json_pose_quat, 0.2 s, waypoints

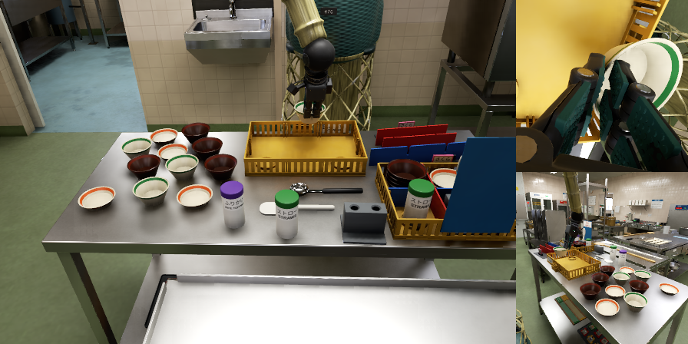R 603 -9 150, -39 -10 -91, -89 -21 41, 8. Base. Camera 1756 104 697, -80 -21 -56, -22 97 -4
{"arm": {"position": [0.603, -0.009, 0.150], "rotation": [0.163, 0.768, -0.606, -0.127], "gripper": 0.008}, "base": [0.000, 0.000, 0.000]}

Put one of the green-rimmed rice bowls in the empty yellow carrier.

{"arm": {"position": [0.601, 0.043, 0.149], "rotation": [0.161, 0.757, -0.619, -0.130], "gripper": 0.000}}
